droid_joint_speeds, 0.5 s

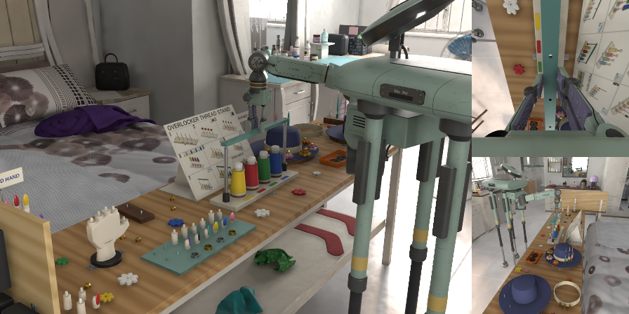R joints 50 113 -81 88 -66 99 -65, 748 -16 249, -1 0 -100, 96 30 0, 23. Torso joints 620. Base. Camera -741 1205 786, 76 -57 -32, -60 -80 0

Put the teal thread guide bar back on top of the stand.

[0.01, -0.02, -0.01, 0.02, -0.01, -0.02, 0.01, 0.86, 0.000, 0.000, 0.000, 0.000]
